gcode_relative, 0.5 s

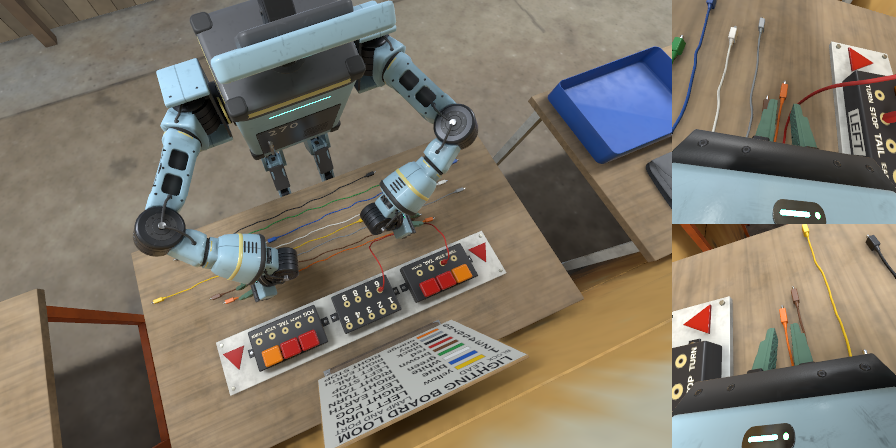R 468 -351 912, -3 -76 -65, -100 4 0, 20. L 476 243 912, 10 75 -65, 99 -12 1, 20. Base. Camera 689 -137 1885, -30 13 -95, 40 91 0

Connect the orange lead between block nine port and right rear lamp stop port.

T1 G91 G1 X0.1 Y-33.7 Z-19.0 A0.0 B0.5 C0.6 S19.8
T2 G91 G1 X3.8 Y34.7 Z-18.6
